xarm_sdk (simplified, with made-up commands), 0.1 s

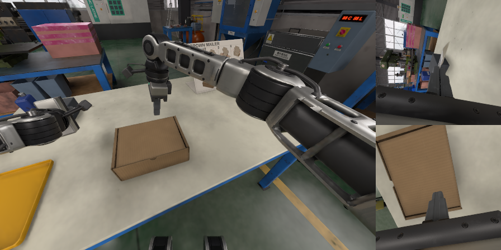R 500 116 171, -5 17 -98, 95 31 0, 0. L 496 433 179, 82 46 -34, -30 -17 -94, 0. Base. Head 0 43. Camera 123 0 452, 73 0 -68, 0 -100 0
right.set_servo_cartesian([499.9, 115.6, 171.2, 179.9, -10.1, 108.3])
right.set_gripper_position(0)
left.set_servo_cartesian([496.5, 432.5, 179.3, -110.0, -0.2, -60.6])
left.set_gripper_position(2)
base.move(0.0, 0.0, 0.0)
head.move(-0.1, 42.9)

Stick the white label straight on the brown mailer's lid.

right.set_servo_cartesian([500.2, 115.7, 171.6, 179.9, -10.1, 108.3])
left.set_servo_cartesian([481.7, 379.4, 180.5, -110.9, -0.3, -60.2])
base.move(0.1, 0.1, 0.0)
head.move(0.1, 42.8)
